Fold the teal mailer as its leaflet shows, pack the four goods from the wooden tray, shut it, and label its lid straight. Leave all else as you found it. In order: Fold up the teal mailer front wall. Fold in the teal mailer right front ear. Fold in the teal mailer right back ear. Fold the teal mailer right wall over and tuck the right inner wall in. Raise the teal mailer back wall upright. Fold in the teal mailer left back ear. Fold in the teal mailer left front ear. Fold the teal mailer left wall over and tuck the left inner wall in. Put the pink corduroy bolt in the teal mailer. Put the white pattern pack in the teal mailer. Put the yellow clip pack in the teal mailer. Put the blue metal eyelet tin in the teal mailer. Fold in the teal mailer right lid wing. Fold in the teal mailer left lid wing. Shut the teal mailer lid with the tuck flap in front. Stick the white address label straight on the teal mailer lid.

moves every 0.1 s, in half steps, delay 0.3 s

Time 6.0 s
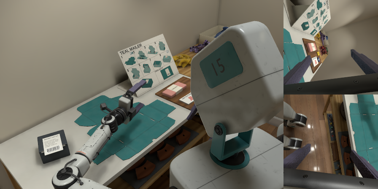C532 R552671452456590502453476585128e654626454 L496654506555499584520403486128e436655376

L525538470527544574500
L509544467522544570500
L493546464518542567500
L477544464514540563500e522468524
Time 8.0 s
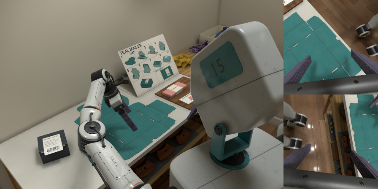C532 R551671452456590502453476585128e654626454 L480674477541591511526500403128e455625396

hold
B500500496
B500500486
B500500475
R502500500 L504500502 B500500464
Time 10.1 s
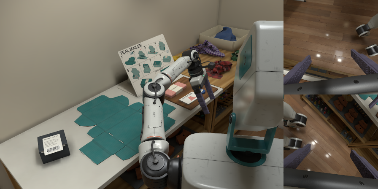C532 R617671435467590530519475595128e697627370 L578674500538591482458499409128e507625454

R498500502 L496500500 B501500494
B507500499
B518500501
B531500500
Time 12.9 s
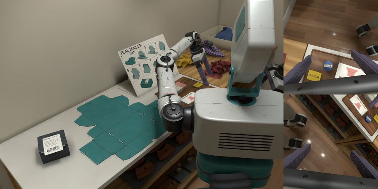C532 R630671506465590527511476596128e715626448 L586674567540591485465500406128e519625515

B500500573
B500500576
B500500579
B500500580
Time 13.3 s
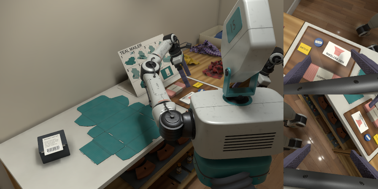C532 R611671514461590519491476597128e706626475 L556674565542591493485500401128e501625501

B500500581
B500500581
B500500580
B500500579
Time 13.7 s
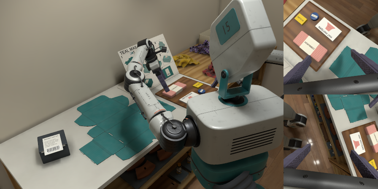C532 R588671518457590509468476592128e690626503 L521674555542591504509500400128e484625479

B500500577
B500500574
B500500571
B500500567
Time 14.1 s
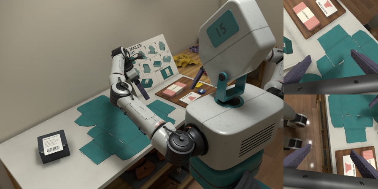C532 R563671517456590498446476581128e666626528 L490674536540591514534500406128e472625453

B500500562
B500500557
B500500551
B500500545
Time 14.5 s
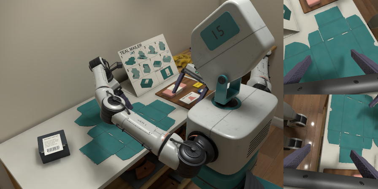C532 R542671510458590488430476567128e640626544 L467674512536591523554500416128e468625428

B500500538
R502500500 L500500502 B500500532
B500500525
B500500517
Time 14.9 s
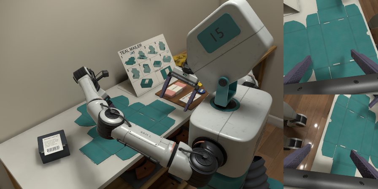C532 R528671503460590482420476555128e619626552 L453674493532591528567500425128e468625409

R500500502 L502500502 B500500509
hold
hold
hold
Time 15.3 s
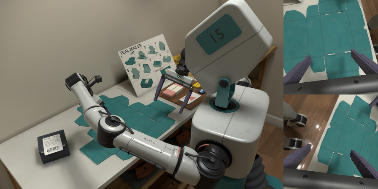C532 R522671498462590479416476548128e609626554 L448674482529591531572500431128e470625400

hold
R497514492500500500482 L509526531500500500460
R495530484 L519552563500500500460
R494536482 L525566574500502500460
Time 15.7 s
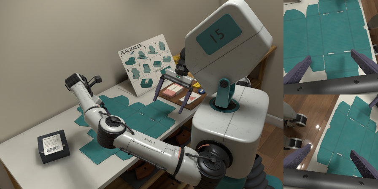C532 R522671498462590479416476548128e608626554 L448674482529591531573500431128e470625400

R494534482 L520566567
R494534482 L514576551
R494534482 L509582531500500502460
R494536482 L501566514500500502472
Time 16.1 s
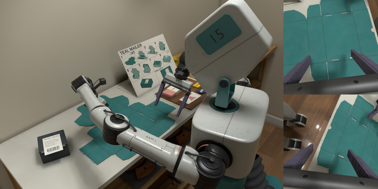C532 R521677496462590479416476548110e606627555 L452683493530591530572499431128e473630411

R494534482 L498540504
R494534480 L498518500
R492532483 L500516498500498500500
R490520483e478494498 L502516480500492500500
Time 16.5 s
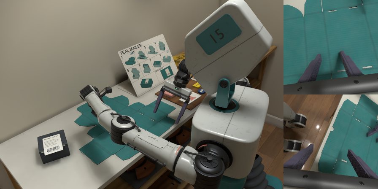C532 R520684492462590479416476548110e602628555 L454699500530591530572500430060e477639418

R490506483 L506516459498488500500
R488500481500502500500 L511518441498486500500
R486500479 L514518433498482500500
R486500477 L516518426498480500500
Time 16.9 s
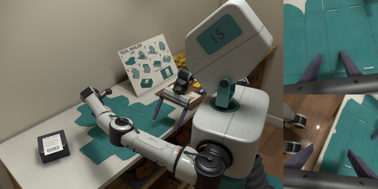C532 R518691488462590478416476548110e597629555 L454699500528590532574501433060e474639414

R486500477 L517518424496482500500e482480403
R486500477 L519518424496482498500
R486500477 L521518424496482498500
R486500479 L518518434496486500500
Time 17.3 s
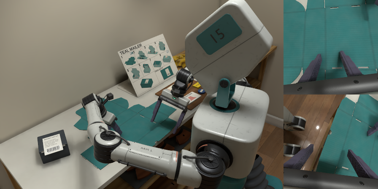C532 R516691483462590479416476548110e590626554 L456699488524590537583501444060e466635392

L512518459496494500500
hold
hold
hold
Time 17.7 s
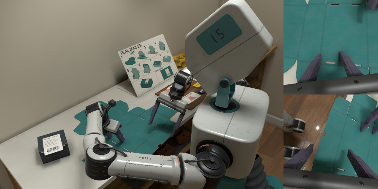C532 R513691478462590479416476548110e583625552 L460699474519590540590501456060e464632374

R502500504 L506518481496494500500
R505500510 L510518471496486500500
R502500504 L511518467494484501500
R498500498 L511518469494484501500
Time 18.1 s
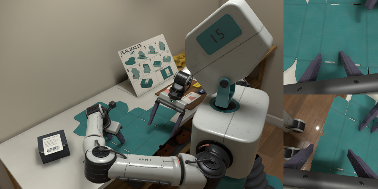C532 R513691478462590479416476548110e583625552 L460699473519590540590501457060e464632373

R495500494 L513518469496484500500
R495500494 L513518469496486500500
L510518477
hold
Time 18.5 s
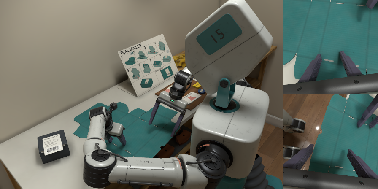C532 R513691478462590479416476548110e584625552 L461699469514590542595500468060e465630367

hold
R502510482500512500500 L505502492496500500500
R507524465500524500500e452478478 L504490498496504500500
R504548476500518500500 L493488537498516500500
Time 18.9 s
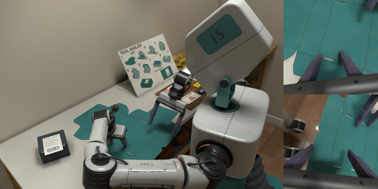C532 R513691478462590479416476548110e583625552 L463699466511590543597500475060e466629363

R498562496 L484494572498526500500
R487548511 L491516555498520500500
R477516516 L498526518
R483480512 L500516498502500502500e500500498
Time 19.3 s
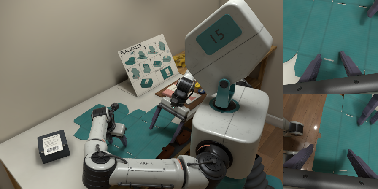C532 R513696473459590484422475558110e576623549 L462698468513590541595500470060e465628367

R493456507
R489446509
R483446512
R475446514e512474495 L501518494
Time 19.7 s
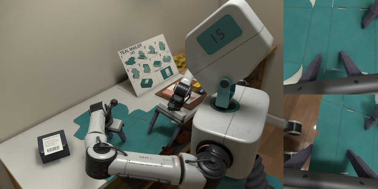C532 R510701475460590483422476558111e575626550 L461699476516590540592500462060e464630376

R472452519
R468464523
R462474527
R458484530
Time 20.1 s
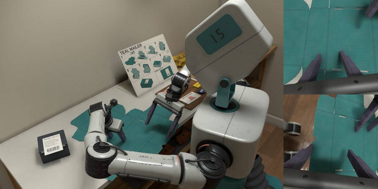C532 R507689477460590483422476558110e578621550 L461699476516590540592500462060e464630376

R457494532
R457504532
R458512530
R460520530
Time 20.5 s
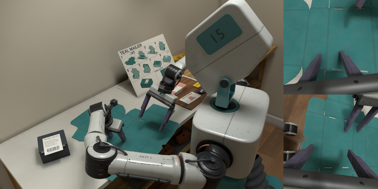C532 R500683483460590483422476558110e578621550 L461699476516590540592500462060e464630376

R462528527e488510499
R468536523
R473540518
R485526511
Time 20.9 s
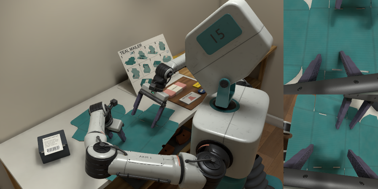C532 R491685490460590483422476558110e575624550 L461699476516590540592500462060e464630376

R494508505
hold
R504500498500500498460
R526500480495500492500
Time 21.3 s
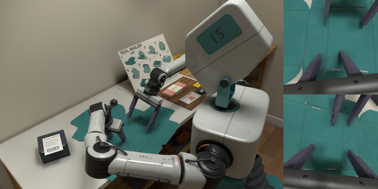C532 R485693494460590483422476558110e573627550 L461699476516590540592500462060e464630376

R551498461491500487500 L501512494
R564498454486500483500 L501492494
R564498452486500481500 L501470490498500498510
R564498452486500481500e506492499 L492460483501494490500
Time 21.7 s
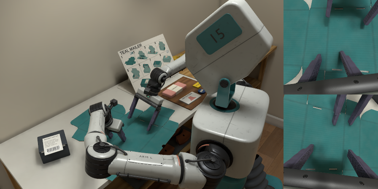C532 R488692492462591482421479558110e573627550 L461699476516590540592500462060e464630376

R560498455488500483460 L483470471500486480500
R538502473493500491460 L481480472500482474500
R511506491498500496460 L486482475502480472500
R500506498498500498470 L488484477501480470500
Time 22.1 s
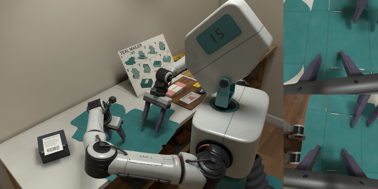C532 R502692482474593473420495560070e575626550 L461694474519590540593497463069e465629374

L488486475499480470500
R500500502 L490486475499480470500
L492486475501482470500
R500500500 L494488472501482470500
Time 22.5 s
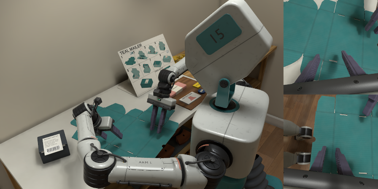C532 R506693478478593470420500560030e576626550 L457690468531584544595476477070e464632369

L494490472501480470500
L493490470501480470500
L495490470501480470500
L498492472501480470500
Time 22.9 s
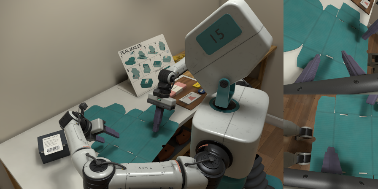C532 R506692478478593470420500560000e576626550 L455687462543575550589455491070e464636364

L497494470499480470500
L497494470499482470500
R502494498 L497492470501482470500e508508471
R517464492500496500500 L495494470501480470500
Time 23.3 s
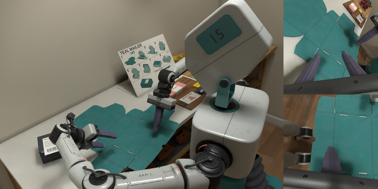C532 R507692478478593470420500560000e576626550 L454685456551563558576435504070e465640357

R533432487502492500500 L495492470501480470500
R539418485502492500500 L497494470501480470500
R539416483500492500500 L495494470501480470500
R541416482498492500500 L495496470501482470500
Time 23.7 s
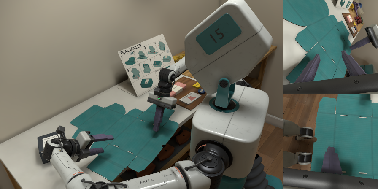C532 R508689477478593469419500559000e577625550 L453683449555551566558419514070e467642350

R541418482500492500500e519464490 L496496472501482470500
R541418482500492498500e517462488 L500502478499480470500
R537422483500492498500e513468489 L503508486500482472500
R521454490 L504508496500490482500
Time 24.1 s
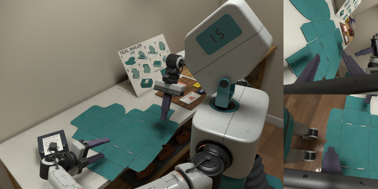C532 R517670474479593468416499554000e582618550 L452682442555537575534408520070e470646342

R506486497
hold
R500502500
hold
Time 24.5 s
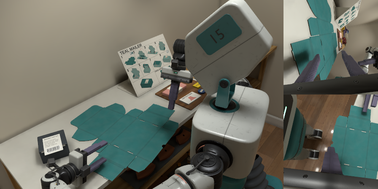C532 R524655470481593468413499550000e585611547 L452683439551526582513403523070e473648336

hold
hold
R500502502
hold
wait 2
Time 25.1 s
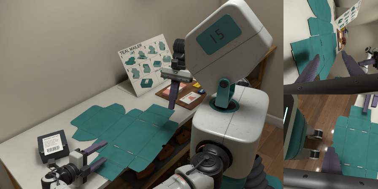C532 R524655470481593468413500550000e585611547 L452683439551526582513403523070e473648336

R492520503502500504540 L503498516505506514530
R485540507505502508540 L507496532508514525500
R483546510505502510540 L507496538509518529500
R485544509505502510540 L507496538509518531500
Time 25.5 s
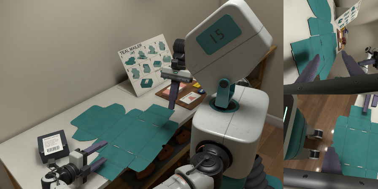C532 R524656471481593468413499550000e585611547 L452683439551526582515404522070e473648336

R485546507505502510540 L507498536509518531500
R485546507505502510540 L507498538509518529500
R485546509507502509540e500508504 L507496538509516529500
R483544510507502509540e500506504 L507496536507516530500
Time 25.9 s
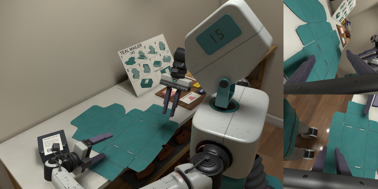C532 R520666473474592472414492551036e585615549 L454682448555533576539409512100e470648343

R483544510505502512540e500512504 L507496536507518530500
R483546510505502510522 L505498538509518529500
R485544509505502510500 L505496538509516531500
R485544507507502509500 L505496538509516531500
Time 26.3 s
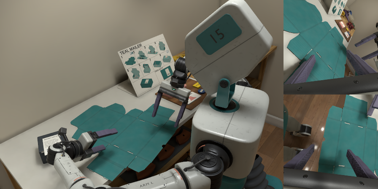C532 R517676474467591477416483551115e584617550 L456681456557542571560420500100e467646350

R485544507507502509500 L505498538509518529500e493484535
R485542507505502510500 L505498538509518529500
R492526505 L505498536509516529500
L505498538509516529500
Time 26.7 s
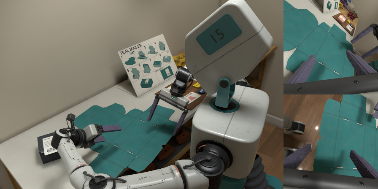C532 R513686476460590481418474552126e583621551 L457680464555550566576437485100e465644358

L505498538509518529500
L507502538509518529500
L509508535509516529500
L511510535509516531500
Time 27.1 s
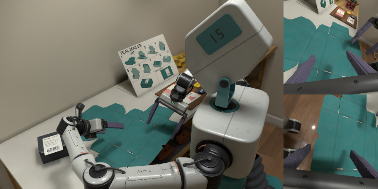C532 R512691477457589483420471552126e582623551 L458680473551558563585457471100e464641365

L511514535509518531500
L513518533509518529500
L515524533508516527500
L519532532508512523500
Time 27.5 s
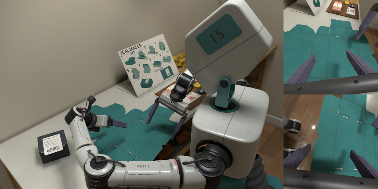C532 R512691477457589483420471552126e582623551 L461682481545566560588480456100e463639372

L521556534503508514500e500514524
L521574530500502504500e500524524
L512564519e499528516
L503540506e500518504
